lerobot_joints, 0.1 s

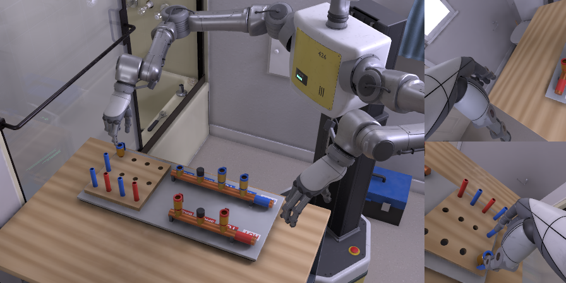R joints 65 59 -63 99 70 -54 24, 737 -219 141, 0 1 -100, 84 54 0, 35, tips 13 15 134, 16 86 136, 7 47 80, -11 44 71. L joints 21 108 -12 105 -83 58 -160, 525 456 304, 0 0 -100, -100 0 0, 104, tips 9 10 133, 25 -112 135, 6 -113 135, -11 -113 131. Torso joints 703. Base. Camera 1162 1071 1230, -39 -66 -64, -86 52 0
{"right_j1.pos": 65.2, "right_j2.pos": 59.0, "right_j3.pos": -62.9, "right_j4.pos": 98.6, "right_j5.pos": 69.8, "right_j6.pos": -53.6, "right_j7.pos": 23.9, "right_grip.pos": 34, "right_thumb_x.pos": 12.8, "right_thumb_y.pos": 15.4, "right_thumb_z.pos": 133.9, "right_index_x.pos": 15.8, "right_index_y.pos": 85.9, "right_index_z.pos": 135.8, "right_middle_x.pos": 6.9, "right_middle_y.pos": 47.4, "right_middle_z.pos": 79.7, "right_ring_x.pos": -10.7, "right_ring_y.pos": 43.7, "right_ring_z.pos": 71.2, "left_j1.pos": 21.0, "left_j2.pos": 107.8, "left_j3.pos": -12.3, "left_j4.pos": 105.4, "left_j5.pos": -82.5, "left_j6.pos": 58.1, "left_j7.pos": -159.7, "left_grip.pos": 100, "left_thumb_x.pos": 8.8, "left_thumb_y.pos": 9.9, "left_thumb_z.pos": 133.1, "left_index_x.pos": 24.9, "left_index_y.pos": -112.5, "left_index_z.pos": 134.8, "left_middle_x.pos": 6.5, "left_middle_y.pos": -112.6, "left_middle_z.pos": 135.3, "left_ring_x.pos": -11.4, "left_ring_y.pos": -113.2, "left_ring_z.pos": 131.3, "t1.pos": 702.8, "forward.pos": 0.0, "left.pos": 0.0, "turn_left.pos": 0.0}

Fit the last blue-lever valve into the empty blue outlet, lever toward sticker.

{"right_j1.pos": 64.6, "right_j2.pos": 60.4, "right_j3.pos": -63.0, "right_j4.pos": 97.1, "right_j5.pos": 72.0, "right_j6.pos": -52.3, "right_j7.pos": 20.7, "right_grip.pos": 34, "right_thumb_x.pos": 12.6, "right_thumb_y.pos": 15.2, "right_thumb_z.pos": 133.9, "right_index_x.pos": 15.8, "right_index_y.pos": 85.7, "right_index_z.pos": 135.5, "right_middle_x.pos": 6.9, "right_middle_y.pos": 47.4, "right_middle_z.pos": 79.1, "right_ring_x.pos": -10.6, "right_ring_y.pos": 43.0, "right_ring_z.pos": 70.5, "left_j1.pos": 21.1, "left_j2.pos": 107.8, "left_j3.pos": -12.3, "left_j4.pos": 105.4, "left_j5.pos": -82.6, "left_j6.pos": 58.2, "left_j7.pos": -159.7, "left_grip.pos": 100, "left_thumb_x.pos": 8.8, "left_thumb_y.pos": 9.9, "left_thumb_z.pos": 133.1, "left_index_x.pos": 24.9, "left_index_y.pos": -112.5, "left_index_z.pos": 134.8, "left_middle_x.pos": 6.5, "left_middle_y.pos": -112.6, "left_middle_z.pos": 135.3, "left_ring_x.pos": -11.4, "left_ring_y.pos": -113.2, "left_ring_z.pos": 131.3, "t1.pos": 702.4, "forward.pos": 0.1, "left.pos": -0.1, "turn_left.pos": 0.0}
